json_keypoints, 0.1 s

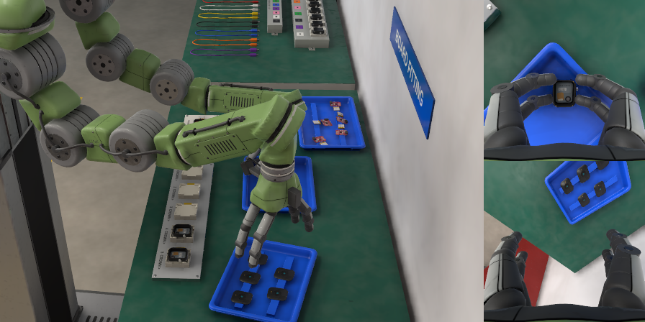R 596 -383 1052, 0 0 -100, 65 76 0, 126, tips 18 -74 147, 18 74 147, -18 74 147, -18 -74 147. L 529 213 814, -24 28 -93, 66 75 5, 25, tips 18 22 130, 18 -19 129, -18 -25 130, -18 25 130. Base. Camera 653 -1370 1883, -10 83 -55, 99 12 0
{"right": {"points": [595.8, -382.5, 1172.1, 548.4, -438.1, 1052.1, 643.5, -327.2, 1052.0], "thumb": [18.4, -73.8, 146.7], "index": [18.4, 73.7, 146.7], "middle": [-18.4, 73.7, 146.7], "ring": [-18.4, -73.7, 146.7]}, "left": {"points": [557.5, 179.0, 925.1, 543.5, 229.5, 814.8, 513.6, 195.6, 812.4], "thumb": [18.4, 22.5, 129.8], "index": [18.4, -18.7, 129.1], "middle": [-18.4, -24.7, 130.4], "ring": [-18.4, 25.0, 130.4]}, "base": [0.0, 0.0, 0.000]}

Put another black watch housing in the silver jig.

{"right": {"points": [595.8, -382.4, 1172.1, 548.4, -438.0, 1052.2, 643.4, -327.1, 1052.1], "middle": [-18.4, 73.6, 146.7], "ring": [-18.4, -73.6, 146.7]}, "left": {"points": [557.5, 179.1, 924.9, 541.0, 226.8, 814.4, 515.9, 198.3, 812.4], "thumb": [18.4, 19.9, 128.4], "index": [18.4, -13.5, 126.4], "middle": [-18.4, -15.9, 126.6], "ring": [-18.4, 15.1, 126.5]}, "base": [0.1, 0.2, 0.000]}
